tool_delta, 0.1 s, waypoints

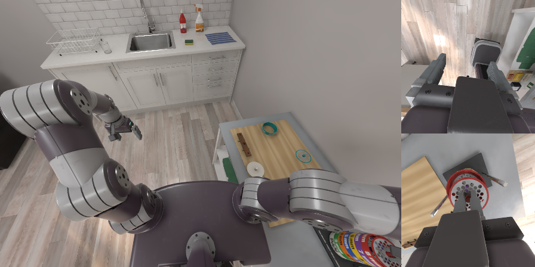R 628 580 -89, 20 98 -1, -6 0 -100, 14. L -358 570 357, 0 100 0, 100 0 6, 94. Base. Camera 802, 0 83 55, 100 0 0

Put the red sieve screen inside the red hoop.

R512496504500501500486 L500499500 B500500500
